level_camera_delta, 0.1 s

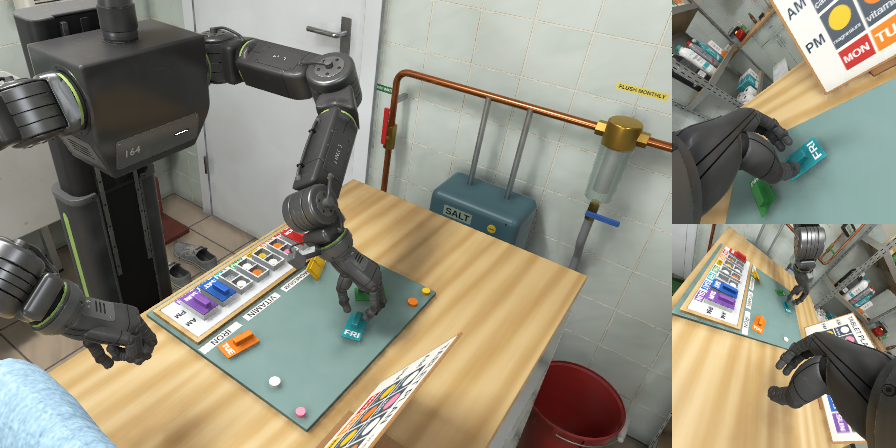R -255 571 497, 1 100 0, 92 -1 39, 23, tips 12 21 104, 19 57 105, 5 58 106, -9 34 55, -18 33 50. L 71 650 688, 0 100 0, -95 0 32, 23, tips 13 -21 105, 20 -57 105, 5 -57 105, -8 -34 55, -18 -33 50. Base. Camera 699, 3 57 82, 100 -5 0

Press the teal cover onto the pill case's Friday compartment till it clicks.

R500500500500500500501t500500500m500500500r500500500l501500499 L501517500500500500499t500500500i500500500m500500501r500500500l500500500 B500500500
